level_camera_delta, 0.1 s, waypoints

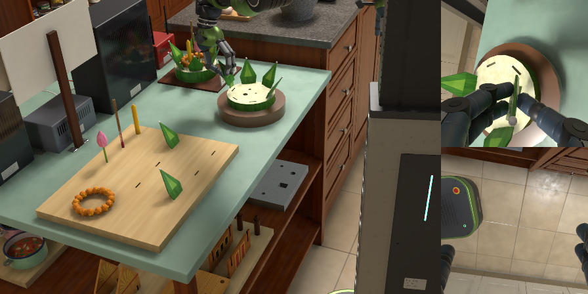R 440 708 1622, 0 100 0, 20 0 98, 126, tips 0 -75 146, 12 74 147, -12 74 147. L -41 763 1593, 37 80 -47, -81 52 26, 3, tips 0 10 145, 12 -9 146, -12 -12 147. Base. Camera 896, -4 55 84, 100 7 0

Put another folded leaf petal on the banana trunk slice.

R500500499500500500500 L504505517501500500497t500488494i500509496m500510496 B500500500
